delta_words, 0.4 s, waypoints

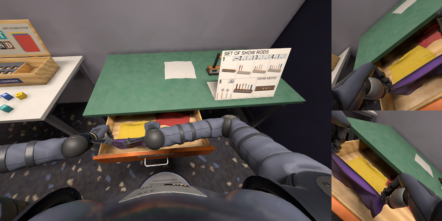R -84 571 243, -3 100 -1, -23 0 97, 0, tips 14 37 125, 22 48 125, 5 48 126, -13 47 122, -27 49 109. L -296 570 227, 3 100 1, 8 1 -100, 0, tips 14 -36 126, 21 -49 125, 4 -49 126, -13 -47 121, -27 -49 110. Base. Head -3 54. Camera 1380, 0 81 58, 100 0 0

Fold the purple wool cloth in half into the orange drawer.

R right 1 down 20 near 5t503525490i497488495m499493496r500500500l500500500 L down 20 near 4 tipaway 0t503473489i499514494m501508496r500500500l500500500 B500500500
